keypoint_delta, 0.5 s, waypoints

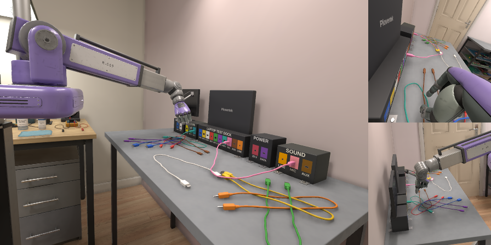R 37 161 977, 30 95 6, 14 2 -99, 5, tips 15 31 122, 15 65 123, 6 35 86, -8 31 76, -18 32 67. Base. Camera 248, 1 14 99, 100 -5 0

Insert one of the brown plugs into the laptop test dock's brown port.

R539514435499503472468505467t500500500i500500500m500500501r500500502l500501503 B500500500
